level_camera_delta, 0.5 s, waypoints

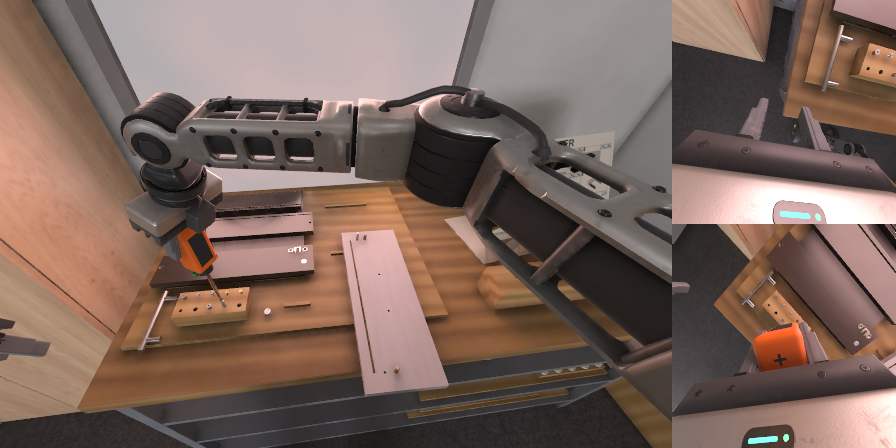R -244 300 298, -33 93 15, 41 0 91, 42. L -477 398 165, -3 95 30, 100 0 10, 44. Base. Camera 541, 0 66 75, 100 0 0

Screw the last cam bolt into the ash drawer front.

R501506499500500500490 L500500500 B500500500
